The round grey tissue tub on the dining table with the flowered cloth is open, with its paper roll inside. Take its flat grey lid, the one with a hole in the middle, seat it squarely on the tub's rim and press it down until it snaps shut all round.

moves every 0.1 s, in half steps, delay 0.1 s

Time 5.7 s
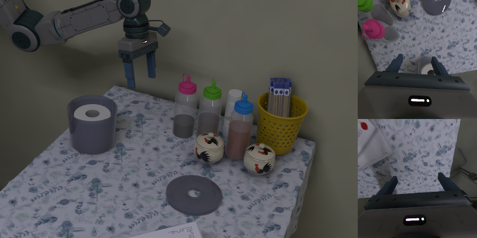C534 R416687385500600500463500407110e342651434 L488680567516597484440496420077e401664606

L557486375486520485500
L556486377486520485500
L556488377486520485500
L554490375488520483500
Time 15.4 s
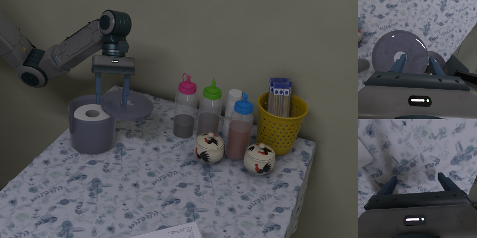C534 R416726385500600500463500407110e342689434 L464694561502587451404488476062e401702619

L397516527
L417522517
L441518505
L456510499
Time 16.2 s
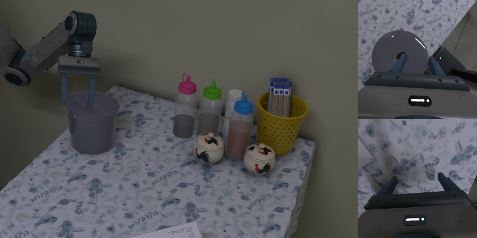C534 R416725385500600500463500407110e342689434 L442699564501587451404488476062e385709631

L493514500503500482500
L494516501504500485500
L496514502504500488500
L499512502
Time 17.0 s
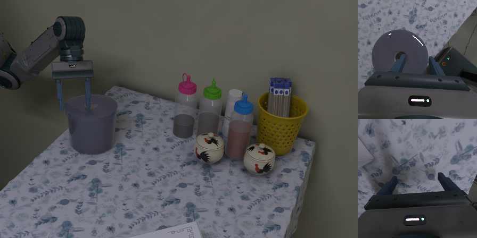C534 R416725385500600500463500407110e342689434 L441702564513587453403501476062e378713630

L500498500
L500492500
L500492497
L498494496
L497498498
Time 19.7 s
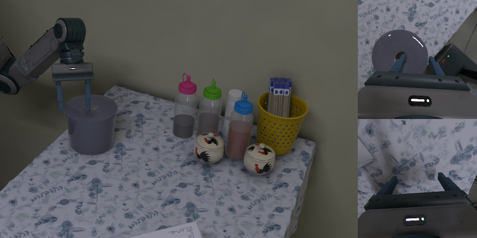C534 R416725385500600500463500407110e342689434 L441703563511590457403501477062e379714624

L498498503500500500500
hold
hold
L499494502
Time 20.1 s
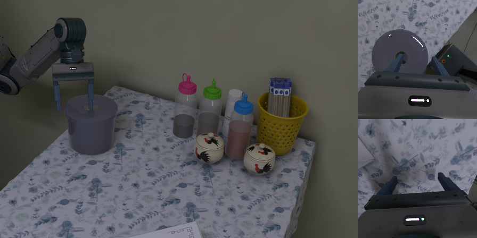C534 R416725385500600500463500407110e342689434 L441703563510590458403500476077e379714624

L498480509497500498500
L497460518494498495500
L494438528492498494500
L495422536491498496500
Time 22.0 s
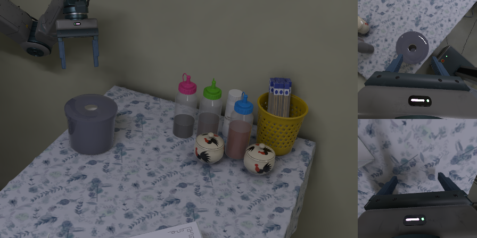C534 R416725386500600500463500407110e342689434 L443676577514587453403502475077e396693652

hold
hold
hold
hold
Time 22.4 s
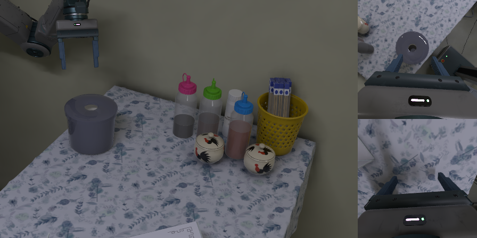C534 R416725386500600500463500407110e342689434 L443677577514587453403502475077e396693651

hold
hold
hold
hold
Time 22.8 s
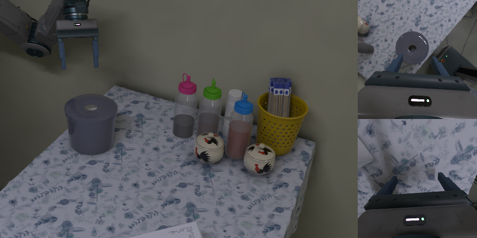C534 R416725386500600500463500407110e342689434 L443677577514587453403502475077e396693651

done
